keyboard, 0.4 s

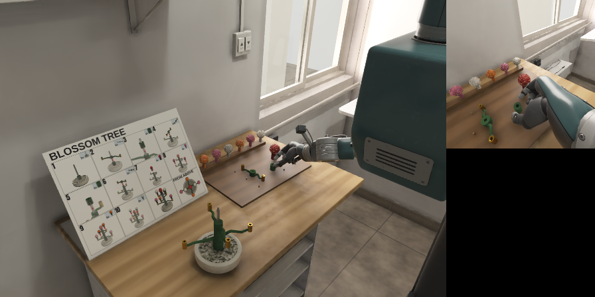R 198 654 1040, -71 69 13, 17 0 98, 20, tips 15 22 124, 15 72 126, 6 43 74, -10 40 66, -21 39 60. Camera 703, 0 50 87, 100 -1 0

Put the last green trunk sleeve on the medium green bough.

> a6 f19 w3
